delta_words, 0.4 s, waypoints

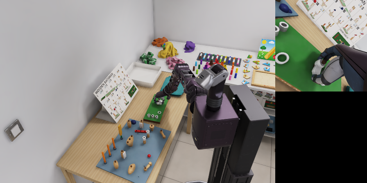R 73 1282 1405, -1 100 3, -93 -2 36, 37, tips 13 15 104, 21 65 105, 5 64 105, -8 36 47, -18 35 43. Base. Camera 1335, -5 63 77, 100 8 0

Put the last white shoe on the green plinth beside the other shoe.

R left 1 down 8 away 1 tipaway 0 close 15t501516497i498490498m500492498r500500500l500500500 B500500500
